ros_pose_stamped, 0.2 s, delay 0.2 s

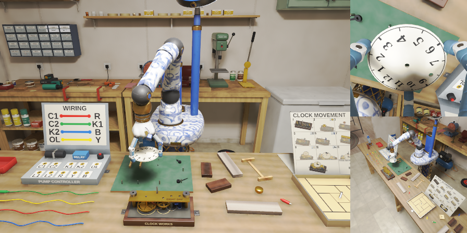R 518 -84 162, 0 -1 -100, -11 -99 1, 110, tips 0 -66 147, 54 31 147, -52 30 147. Base. Camera 1315 72 651, -93 -3 -38, -3 100 0
pose: {position: {x: 0.5185, y: -0.0837, z: 0.1625}, orientation: {x: 0.998, y: -0.057, z: 0.000, w: 0.003}}
gripper: {position: 0.1096}
thumb: {thumb_x: 0.0000, thumb_y: -0.0657, thumb_z: 0.1469}
index: {index_x: 0.0539, index_y: 0.0311, index_z: 0.1470}
middle: {middle_x: -0.0522, middle_y: 0.0304, middle_z: 0.1469}
base: {forward: 0.0000, left: 0.0000, turn_left: 0.000}

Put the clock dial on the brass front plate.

pose: {position: {x: 0.6033, y: -0.0480, z: 0.1595}, orientation: {x: 0.995, y: 0.099, z: 0.009, w: 0.003}}
gripper: {position: 0.0949}
thumb: {thumb_x: 0.0000, thumb_y: -0.0573, thumb_z: 0.1476}
index: {index_x: 0.0430, index_y: 0.0249, index_z: 0.1474}
middle: {middle_x: -0.0412, middle_y: 0.0254, middle_z: 0.1469}
base: {forward: 0.0001, left: -0.0001, turn_left: 0.000}
